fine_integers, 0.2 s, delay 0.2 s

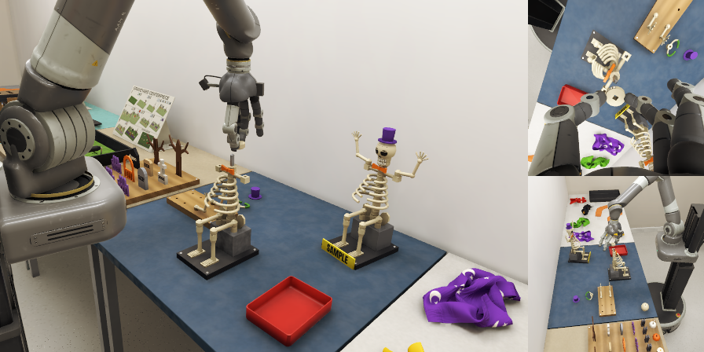R 506 96 345, 5 3 -100, 77 63 5, 29, tips 0 -28 175, 30 94 176, 0 24 177, -30 95 176. Base. Camera -13 -755 636, 54 76 -37, 82 -56 5
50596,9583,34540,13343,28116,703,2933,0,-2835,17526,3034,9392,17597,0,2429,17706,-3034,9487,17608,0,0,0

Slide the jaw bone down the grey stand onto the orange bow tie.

49629,10787,33481,13425,28164,684,1463,0,-1358,17037,3034,9400,17589,0,236,16912,-3034,9445,17627,-3,0,1
